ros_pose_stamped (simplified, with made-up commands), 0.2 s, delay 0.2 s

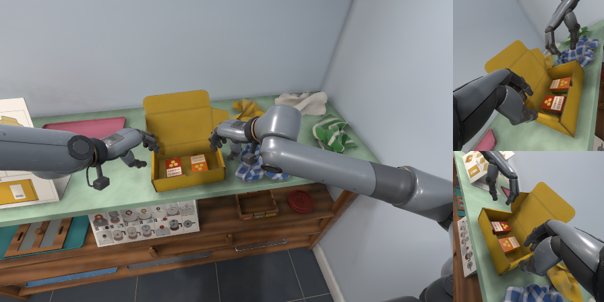R 543 -85 942, 17 16 -97, 76 61 23, 32, tips 17 22 124, 26 71 125, 6 70 124, -15 71 121. L 566 129 941, 27 -26 -93, -67 64 -37, 32, tips 16 -23 124, 26 -71 125, 6 -70 125, -15 -71 121. Base. Camera 128 -16 1395, 67 -13 -73, -19 -98 0
right_pose: {position: {x: 0.5428, y: -0.0850, z: 0.9417}, orientation: {x: 0.430, y: 0.896, z: 0.108, w: 0.044}}
right_gripper: {position: 0.0319}
right_thumb: {thumb_x: 0.0173, thumb_y: 0.0223, thumb_z: 0.1238}
right_index: {index_x: 0.0257, index_y: 0.0710, index_z: 0.1246}
right_middle: {middle_x: 0.0056, middle_y: 0.0703, middle_z: 0.1243}
right_ring: {ring_x: -0.0147, ring_y: 0.0709, ring_z: 0.1214}
left_pose: {position: {x: 0.5656, y: 0.1286, z: 0.9414}, orientation: {x: -0.388, y: 0.902, z: -0.175, w: 0.075}}
left_gripper: {position: 0.0316}
left_thumb: {thumb_x: 0.0163, thumb_y: -0.0225, thumb_z: 0.1239}
left_index: {index_x: 0.0257, index_y: -0.0709, index_z: 0.1250}
left_middle: {middle_x: 0.0056, middle_y: -0.0704, middle_z: 0.1246}
left_ring: {ring_x: -0.0147, ring_y: -0.0707, ring_z: 0.1213}
base: {forward: 0.0000, left: 0.0000, turn_left: 0.000}

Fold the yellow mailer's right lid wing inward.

right_pose: {position: {x: 0.5383, y: -0.1243, z: 0.9492}, orientation: {x: 0.358, y: 0.921, z: 0.147, w: 0.051}}
right_gripper: {position: 0.0320}
right_thumb: {thumb_x: 0.0172, thumb_y: 0.0224, thumb_z: 0.1238}
right_index: {index_x: 0.0256, index_y: 0.0711, index_z: 0.1245}
right_middle: {middle_x: 0.0056, middle_y: 0.0709, middle_z: 0.1248}
right_ring: {ring_x: -0.0150, ring_y: 0.0708, ring_z: 0.1215}
left_pose: {position: {x: 0.5660, y: 0.1292, z: 0.9410}, orientation: {x: -0.388, y: 0.902, z: -0.175, w: 0.075}}
left_gripper: {position: 0.0320}
left_thumb: {thumb_x: 0.0164, thumb_y: -0.0227, thumb_z: 0.1239}
left_index: {index_x: 0.0257, index_y: -0.0702, index_z: 0.1252}
left_middle: {middle_x: 0.0056, middle_y: -0.0713, middle_z: 0.1248}
left_ring: {ring_x: -0.0147, ring_y: -0.0711, ring_z: 0.1214}
